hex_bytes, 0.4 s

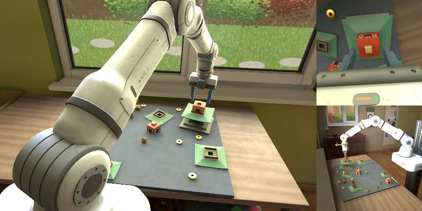R 200 457 816, 0 100 -1, 93 0 -37, 61. Base. Camera 600, 1 51 86, 100 -2 0

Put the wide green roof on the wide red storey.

52C95874D7FC80873C6A1800800800
